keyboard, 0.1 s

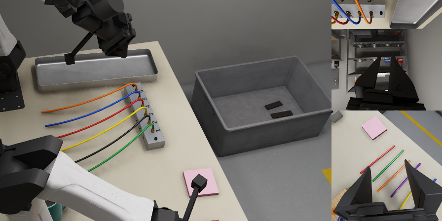R 166 902 538, 35 74 58, 93 -19 -33, 75. L -13 875 1017, 69 65 32, -25 -19 95, 22. Camera 1033, 9 73 68, 99 -12 0

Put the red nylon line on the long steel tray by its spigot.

L> d20 f2 s10 k4 q5 j3
